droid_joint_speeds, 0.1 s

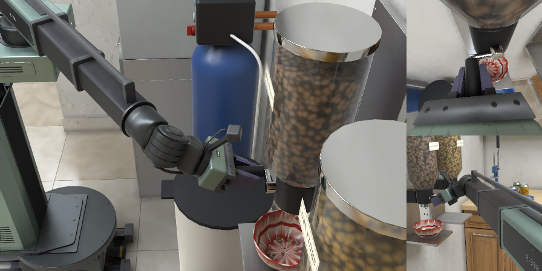R joints 56 195 195 57 -60 -72, 655 -655 1151, 88 0 -47, 0 -100 0, 24. Torso joints 768. Base. Camera 534 -1331 1836, 3 76 -65, 100 -4 0

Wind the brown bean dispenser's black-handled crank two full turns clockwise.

[0.07, 0.003, 0.003, 0.75, 0.05, -0.43, 0.80, 0.000, 0.000, 0.000, 0.00]
